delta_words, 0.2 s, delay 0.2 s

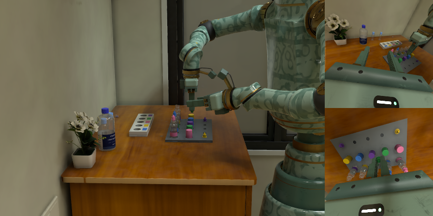R 110 408 1590, 1 100 0, -10 0 -99, 10. L 104 322 1321, -76 21 62, 63 1 77, 52. Base. Camera 520, -1 25 97, 100 2 0

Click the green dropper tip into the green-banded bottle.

R left 64 down 1 away 37 tipaway 0 close 3 L right 0 B500500500
